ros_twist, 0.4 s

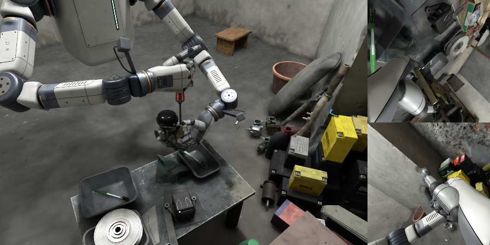R 382 134 621, -59 81 -7, 81 59 1, 0, tips 67 94 80, 22 42 70, 5 41 71, -11 37 69, -29 45 74. L 427 63 402, -17 -96 23, -16 25 95, 50, tips 12 -14 124, 23 -71 125, 5 -87 125, -17 -85 121, -27 -74 109. Camera 901 -217 916, -64 42 -64, 56 83 -2

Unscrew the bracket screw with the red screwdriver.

right_twist: {linear: {x: -0.047, y: -0.062, z: 0.012}, angular: {x: 0.01, y: 0.01, z: 1.00}}
right_gripper: {position: 0.000}
right_thumb: {thumb_x: 0.000, thumb_y: 0.000, thumb_z: 0.000}
right_index: {index_x: 0.000, index_y: 0.000, index_z: 0.000}
right_middle: {middle_x: 0.000, middle_y: 0.000, middle_z: 0.000}
right_ring: {ring_x: 0.000, ring_y: 0.000, ring_z: 0.000}
right_little: {little_x: 0.000, little_y: 0.000, little_z: 0.000}
left_twist: {linear: {x: -0.011, y: 0.001, z: 0.000}, angular: {x: -0.01, y: 0.01, z: -0.49}}
left_gripper: {position: 0.035}
left_thumb: {thumb_x: 0.000, thumb_y: 0.000, thumb_z: 0.000}
left_index: {index_x: 0.000, index_y: 0.000, index_z: 0.000}
left_middle: {middle_x: 0.000, middle_y: 0.000, middle_z: 0.000}
left_ring: {ring_x: 0.000, ring_y: 0.000, ring_z: 0.000}
left_little: {little_x: 0.000, little_y: 0.000, little_z: 0.000}
